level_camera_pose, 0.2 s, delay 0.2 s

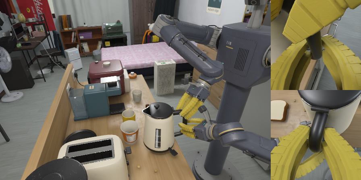R 189 512 609, -59 74 -33, -21 26 94, 21. L 209 585 615, -51 47 73, 81 -2 58, 18. Camera 723, -2 52 86, 100 5 0
R547628402441574467479526594021 L552646404449547573581498558018

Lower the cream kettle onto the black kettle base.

R549617404445574461471527592003 L551636407442545568576500565000
